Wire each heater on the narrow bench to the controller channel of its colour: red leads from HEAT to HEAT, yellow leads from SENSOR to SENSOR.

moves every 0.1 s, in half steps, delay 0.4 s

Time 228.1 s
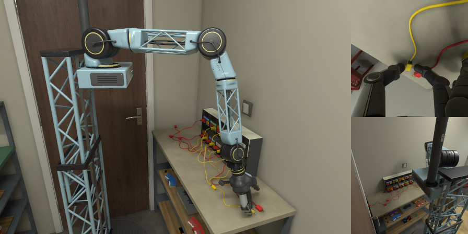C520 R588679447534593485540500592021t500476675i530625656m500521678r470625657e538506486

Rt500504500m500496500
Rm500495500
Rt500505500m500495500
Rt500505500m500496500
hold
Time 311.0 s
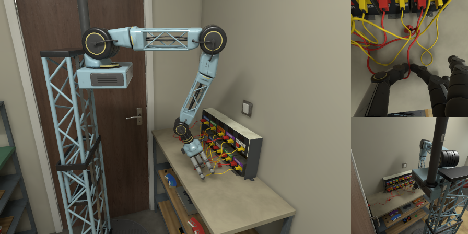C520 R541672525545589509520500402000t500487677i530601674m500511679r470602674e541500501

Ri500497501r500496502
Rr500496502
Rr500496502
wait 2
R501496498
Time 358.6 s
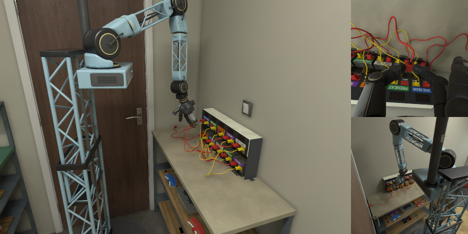C520 R535634592533593517455500589016t500479676i530613667m500518677r470623658e500456589

R523508508e508510498
R514504503e506508497
R508502502e504504497
Re504504497
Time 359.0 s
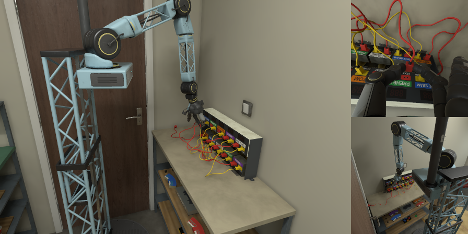C520 R547636597533593517455500589016t500479676i530613667m500518677r470623658e504459587

R502502501
hold
hold
R499498497
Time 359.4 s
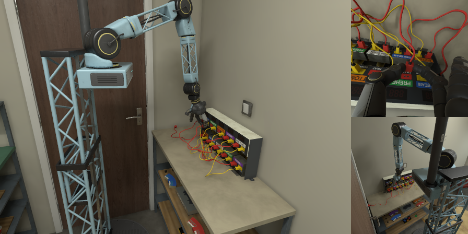C520 R550638598533593517455500589016t500479676i530613667m500518677r470623658e505460586

hold
hold
hold
R509500505500502500500
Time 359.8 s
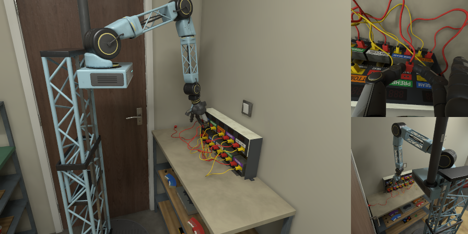C520 R550638598533593517455500589016t500479676i530613667m500518677r470623658e505460586

R517500507
R521500507500502500500
R521498507
R521498507
R521500507
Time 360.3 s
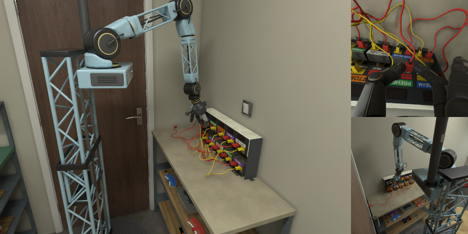C520 R551638599533593517456500590016t500479676i530613667m500518677r470623658e506460586

R521502507
R520502506
R523502508
R523504508
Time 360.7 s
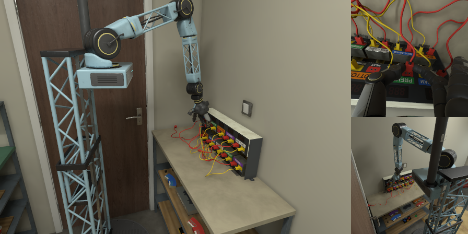C520 R556638600533593517456500590016t500479676i530613667m500518677r470623658e507461585

R525504509501502498500
R525504509
hold
hold
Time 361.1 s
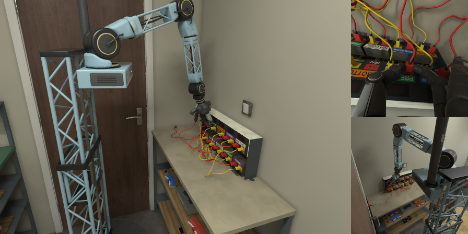C520 R558638601533593516456500590016t500480675i530613667m500518677r470623658e508462584

hold
R512504504
R505502503
R502502501
